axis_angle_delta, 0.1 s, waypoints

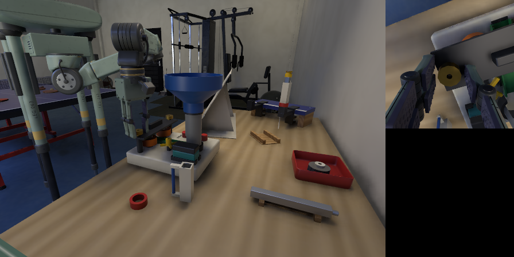R 697 27 121, 0 0 -100, 0 100 0, 36. Base. Camera 1183 -251 313, -65 68 -34, 73 69 0

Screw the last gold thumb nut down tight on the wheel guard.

position: 0.0 0.0 0.0; rotation: -0.02 -0.08 -1.00 0.1; gripper: 1.6
